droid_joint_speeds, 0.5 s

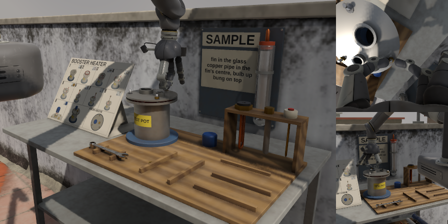R joints -18 60 1 61 -19 71 -32, 723 234 183, -4 3 -100, 86 51 -2, 13, tips 0 -19 158, 30 124 158, 0 17 160, -30 124 157. Torso joints 906. Base. Camera -30 -565 385, 67 70 -26, 72 -69 0

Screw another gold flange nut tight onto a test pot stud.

[0.26, 0.05, 0.43, -0.05, -0.32, 0.09, -1.81, 0.92, 0.000, 0.000, 0.000, 0.000, 0.000, 0.000, 0.000, 0.000, 0.000, 0.000, 0.000, 0.000, 0.000, 0.000, 0.000, 0.000]
